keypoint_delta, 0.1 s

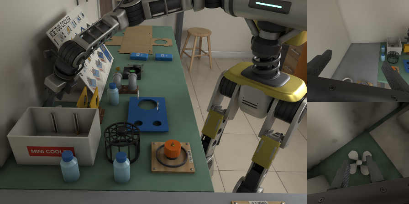R -319 460 719, -45 88 18, 38 0 92, 36. L 383 38 405, -90 29 -34, -19 43 88, 110. Base. Camera 518, 2 54 84, 100 -4 0

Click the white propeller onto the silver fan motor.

R496519501504502500504502500 L500500500 B500500500
